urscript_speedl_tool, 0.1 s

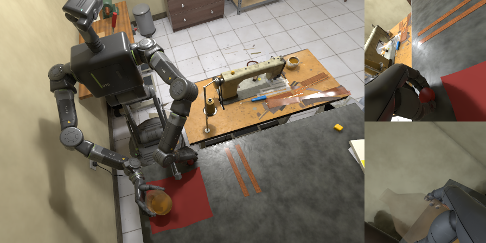R -235 887 124, 93 -7 -36, -36 -3 -93, 90, tips 15 -7 124, 21 100 126, 4 96 126, -13 96 123, -28 102 103. L -103 1016 333, 0 100 0, -88 0 -48, 26, tips 18 -31 125, 20 -72 126, 5 -71 127, -12 -64 122, -28 -65 109. Camera 1039, -12 86 49, 99 14 0

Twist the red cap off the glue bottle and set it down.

speedl(in_tool([-0.025, 0.003, -0.004, 0.00, 0.00, 0.00]), a=5) # right
rq_move(54) # right
set_thumb([0.000, 0.000, 0.000]) # right
set_index([0.000, 0.000, 0.000]) # right
set_middle([0.000, 0.000, 0.000]) # right
set_ring([0.000, 0.000, 0.000]) # right
set_little([0.000, 0.000, 0.000]) # right
speedl(in_tool([0.000, -0.002, 0.022, 0.00, 0.00, 0.00]), a=5) # left
rq_move(228) # left
set_thumb([0.000, 0.000, 0.000]) # left
set_index([0.000, 0.000, 0.000]) # left
set_middle([0.000, 0.000, 0.000]) # left
set_ring([0.000, 0.000, 0.000]) # left
set_little([0.000, 0.000, 0.000]) # left
